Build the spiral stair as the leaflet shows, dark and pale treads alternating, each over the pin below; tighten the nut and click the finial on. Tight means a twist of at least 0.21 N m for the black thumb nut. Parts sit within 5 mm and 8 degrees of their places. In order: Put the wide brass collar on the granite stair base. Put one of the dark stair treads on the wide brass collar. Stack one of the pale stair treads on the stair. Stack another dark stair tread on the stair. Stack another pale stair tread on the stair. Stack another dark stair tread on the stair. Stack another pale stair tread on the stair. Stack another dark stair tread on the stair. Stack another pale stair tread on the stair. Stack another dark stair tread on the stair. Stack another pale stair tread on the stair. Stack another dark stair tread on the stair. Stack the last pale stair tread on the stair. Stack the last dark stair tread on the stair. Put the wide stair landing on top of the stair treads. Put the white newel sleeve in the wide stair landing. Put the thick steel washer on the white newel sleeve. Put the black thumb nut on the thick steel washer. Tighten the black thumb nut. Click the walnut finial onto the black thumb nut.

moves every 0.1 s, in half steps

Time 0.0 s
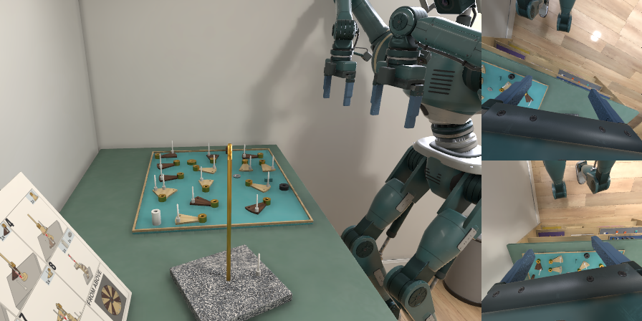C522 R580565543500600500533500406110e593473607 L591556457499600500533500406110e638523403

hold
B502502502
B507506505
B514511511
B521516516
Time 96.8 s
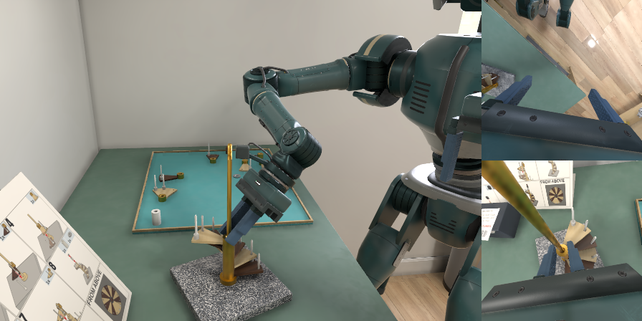C522 R497598392439573471458501591024e514543479 L591556361499600500564500423110e653523327

hold
hold
hold
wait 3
R501498498
hold
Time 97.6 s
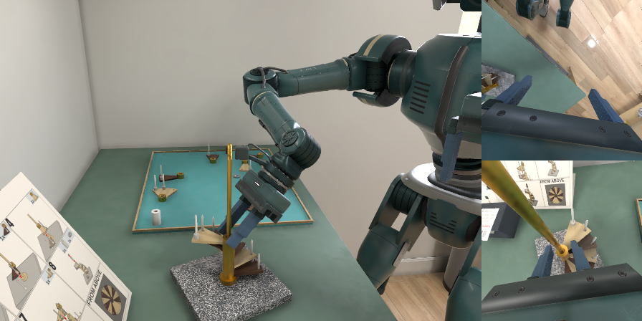C522 R497598392439573471458501591035e514543479 L590556361499600500564500423110e653523327

hold
hold
R519478508500510500500
R537456521500522500500
R545440536500530500500
R541436554501534498500
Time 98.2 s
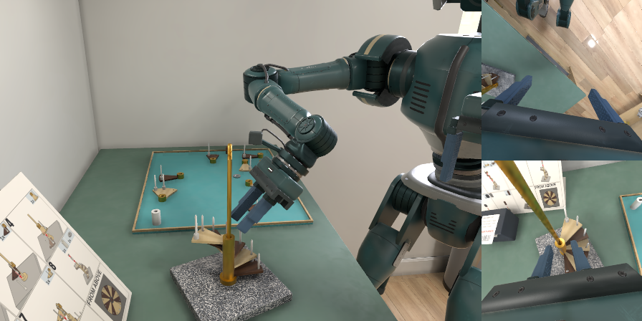C522 R504590396435573479471501596035e514540478 L590556361499600500564500423110e653523327

R521450576501530498500
R496468594502526501500e491480553
R474488601502520501500
R459502600501514498500
R453510597501510498500
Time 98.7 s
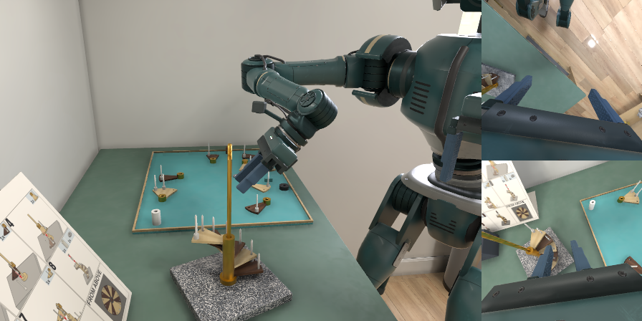C522 R501583420433574494491500600035e513537494 L590556361499600500564501423110e653523327

R455510596500508500500
R456510597500510500500
R459512597500512500500
R462512599500514500500e529494589
R468514602501516498500e533490584
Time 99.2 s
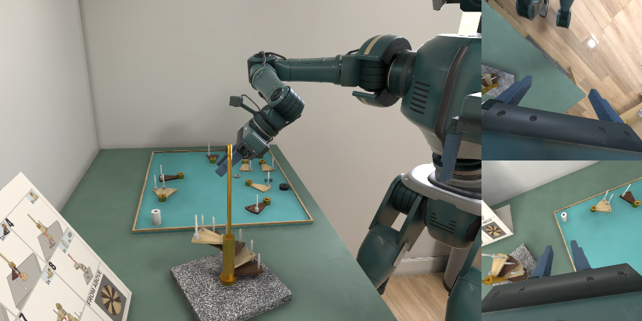C522 R490586447432574501502501600035e518536520 L590556361499600500564501423110e653523327

R472514603501518498500e539496578
R477516604500520500500e541494572
R481518605500522500500
R484518605500524500500
R488520606500526500500
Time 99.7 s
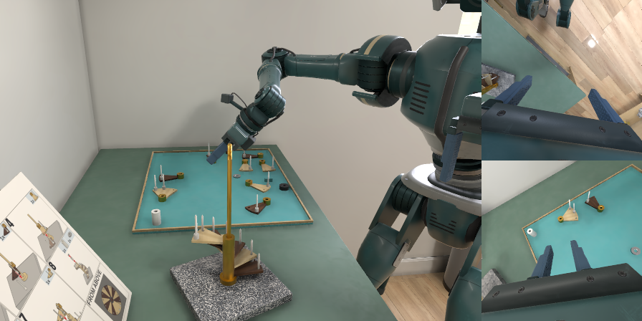C522 R483590475434574514521500598035e530535541 L590556361499600500564500423110e653523327

R492520607500528500500
R497520608500530500500
R499522605501532498500
R502522605501532498500
R505524607500532500500
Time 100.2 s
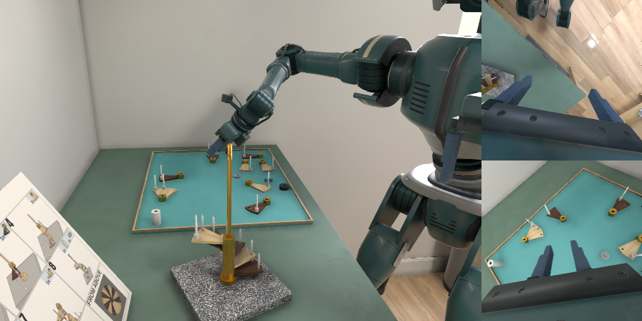C522 R482596505441575532548500588035e543533553 L590556361499600500564500423110e653523327

R508524607500534500500
R509524606500536500500
R511524604500536500500
R510522601500534500500e530496518
R509518587500528500500e525500514
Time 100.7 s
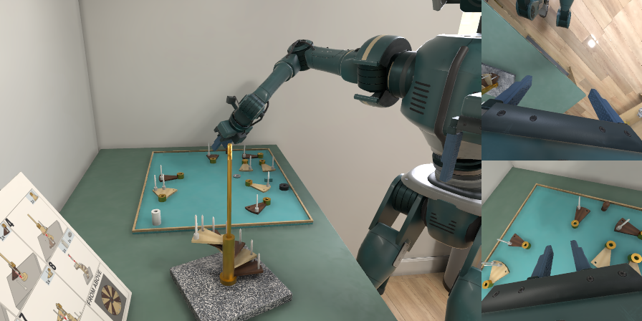C522 R485602531453575548572500570035e552530560 L590556361499600500564500423110e653524327

R508514565500520500500e518502510
R504508535500512500500e507502504
Re501498498
R500500500
hold
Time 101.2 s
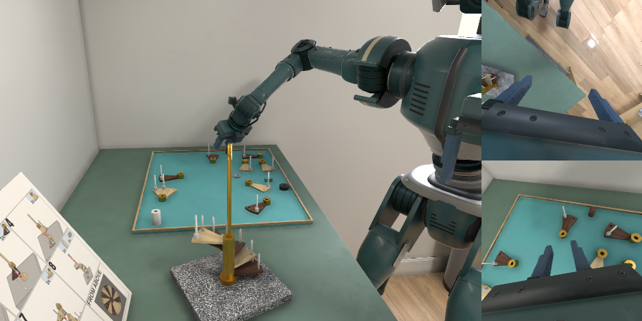C522 R486605543460575553580500560035e555530561 L590556361499600500564500423110e653524327

hold
R488520514
R478542529
R472554539
R470556541
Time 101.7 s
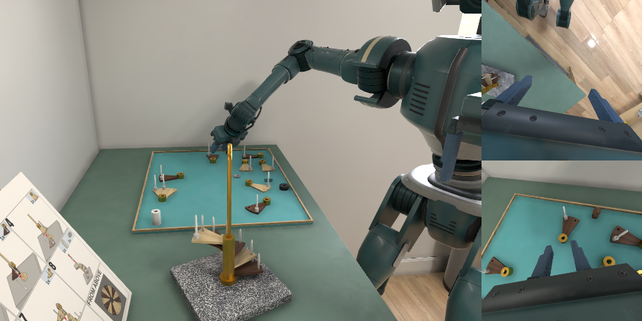C522 R482612548460575553580500560035e552530559 L590556361499600500564500423110e653524327

R474546533
R481536526
R486526520
R491518513
R496510507
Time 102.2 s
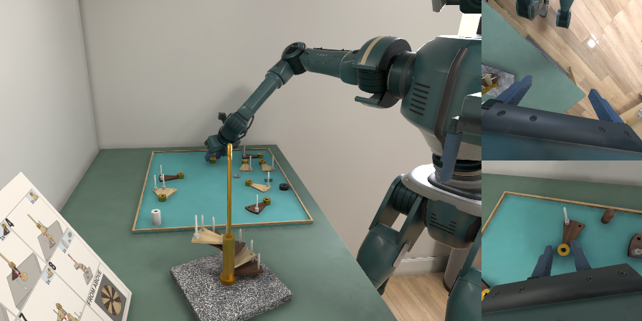C522 R477622555460575553580500560035e547532556 L590556361499600500564500423110e653524327

hold
hold
R500500500500500500465
hold
hold
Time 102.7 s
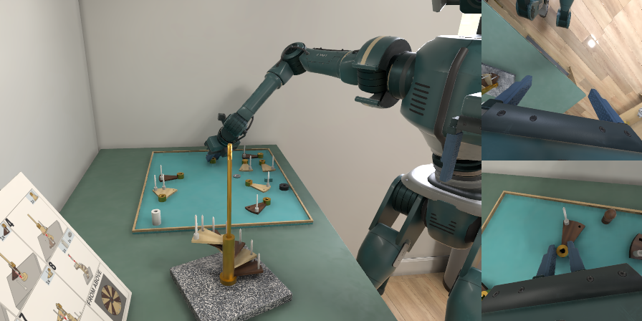C522 R476622555460575553580500560022e547532556 L590556361499600500564500423110e653524327

hold
hold
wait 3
R500470500
R501438496
R503420481500496500500
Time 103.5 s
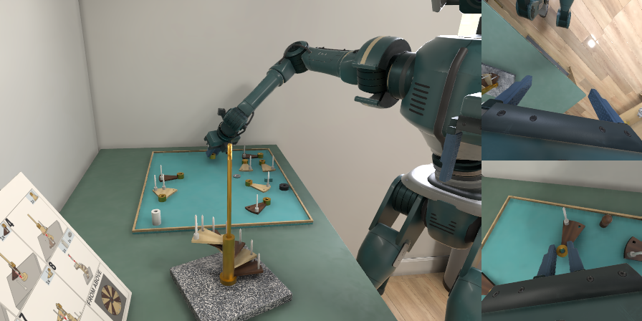C522 R477616555460575553580500560021e550531558 L590556361499600500564500423110e653524327

R503416460500488500500e537492521
R506428434503480500500e524500512
R508446414502476501500
R508456404500474500500
R508456402500472500500
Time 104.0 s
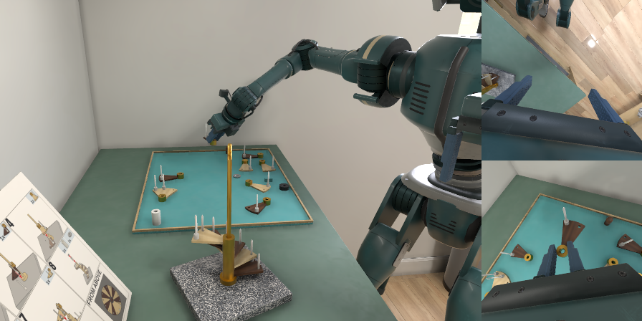C522 R478598536451574545568500574021e555530561 L590556361499600500564500423110e653524327

R508456402500472500500
R507456403500472500500
R507456403500472500500
R508454402500472500500
R508454402500472500500
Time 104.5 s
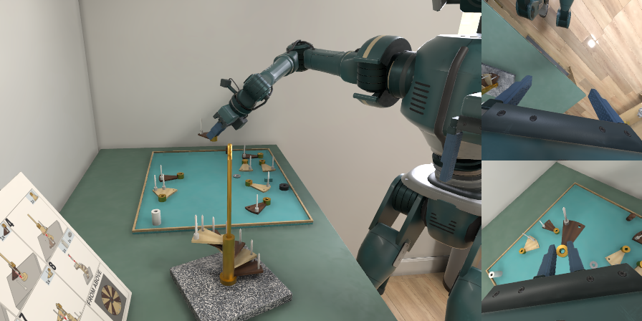C522 R481585509440574530545500589021e549531557 L590556361499600500564500423110e653524327

R508454402500472500500
R510456403500474500500
R510456403500474500500
R509454400500472500500
R509454400500472500500
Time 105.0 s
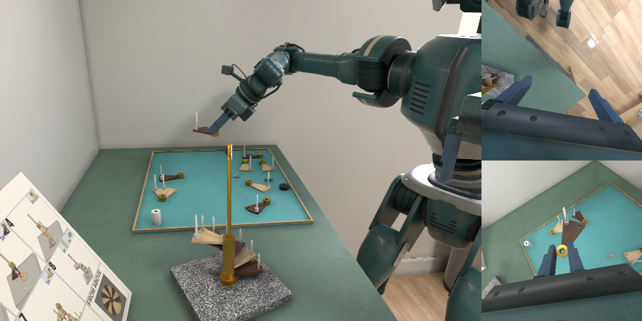C522 R484573482434574514521500598021e536533547 L590556361499600500564500423110e653524327

R508454402500472500500e452494448 Le500502500
R508454402500472500500e455488445
R510454403500472500500
R511456401498472499500
R509454400497472500500
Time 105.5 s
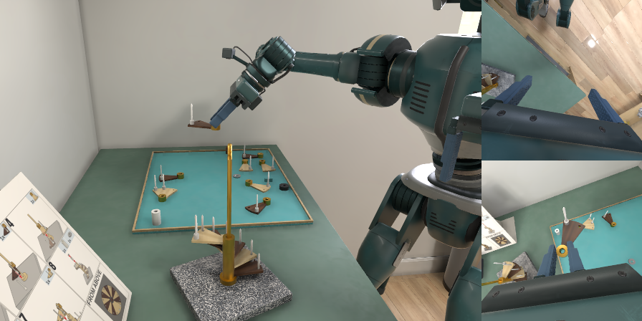C522 R486560455433575496494500600021e523530531 L590556361499600500564500423110e653524327

R509454400499472502500
R511454401500470500500
R511454401500470500500e476474429
R509458400500472500500
R511464398499474502500
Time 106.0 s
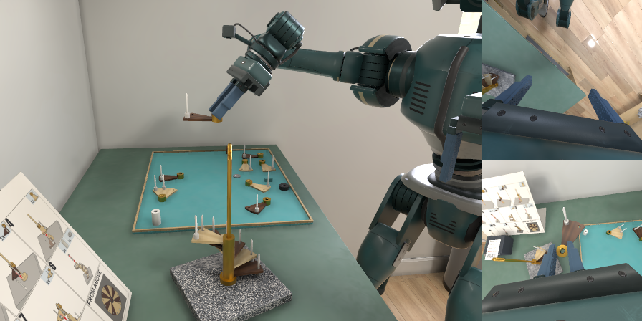C522 R489548427437575479468500595021e515525511 L590556361499600500564500423110e653524327

R512474397499474502500
R512480394499474502500
R510488393500474500500
R511496396500476500500
R510502411497480500500
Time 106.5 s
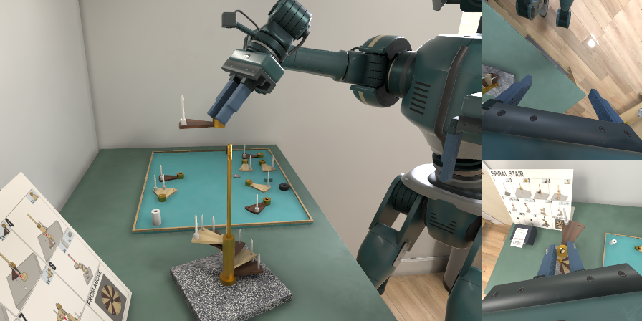C522 R492543398444575465446499584021e513523489 L590556361499600500564500423110e653524327

R508504433497486500500
R503502466
R501502490500498500500
hold
hold
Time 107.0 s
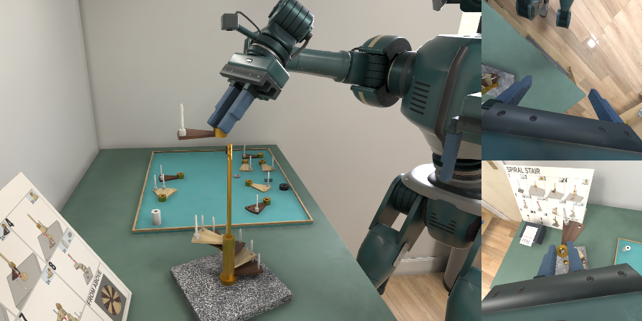C522 R493544389446574460441500580021e514523483 L590556361499600500564500423110e653524327

hold
hold
R509502505500498500500
R518504510
R518506510498498499500
R513510509e499498510
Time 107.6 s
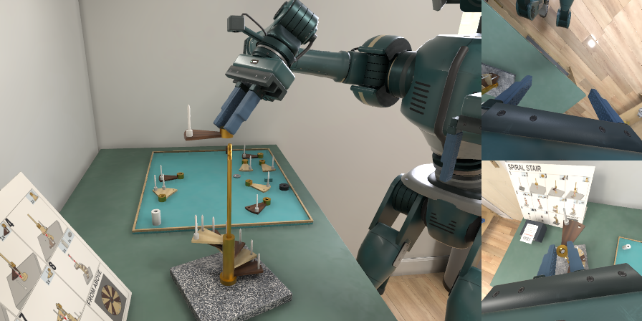C522 R496545391447574459439501580021e513524484 L590556361499600500564500423110e653524327

R506512505
R502508501
R500510500
R500510500
R500510500
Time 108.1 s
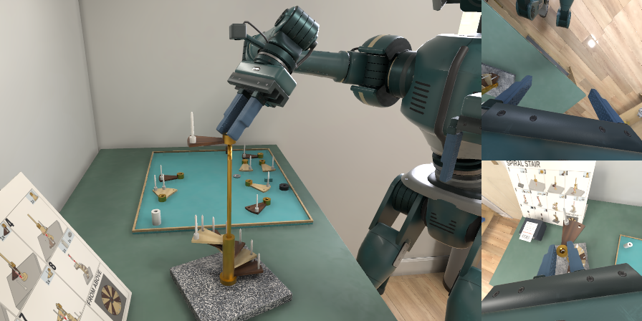C522 R497548391448575459439501579021e513524486 L590556361499600500564500423110e653524327

R500510500
R500514500
R500520500
R500526500
R500532500
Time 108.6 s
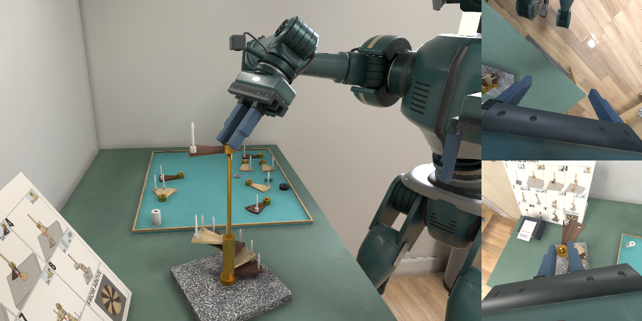C522 R497552391448575459439501579021e513526486 L590556361499600500564500423110e653524327

R500544500
R499560502
R497572500
R497576500
R497574500
